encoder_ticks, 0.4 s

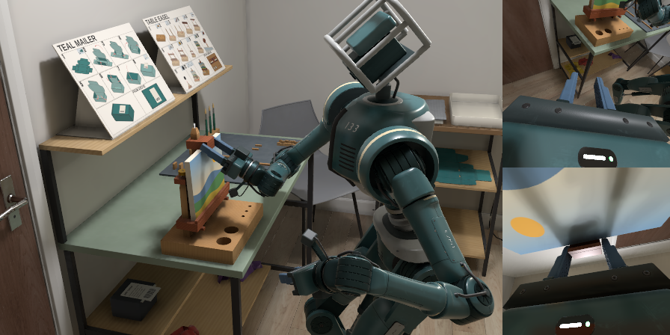R joints 40 25 -69 117 107 90 -107, 488 -125 296, 81 -32 49, 37 93 0, 56. L joints -27 40 50 120 -70 90 122, 312 357 167, 44 -76 -48, -87 -50 -1, 32. Torso joints 372. Base. Camera 441 1317 835, -5 -92 -39, -100 6 -3
2505,2328,1266,3376,3268,3077,827,56,1746,2503,2615,3409,1255,3068,3440,32,372,0,0,2048

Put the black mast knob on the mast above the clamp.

2503,2328,1264,3377,3265,3079,827,68,1746,2503,2615,3409,1255,3068,3440,32,372,0,0,2048
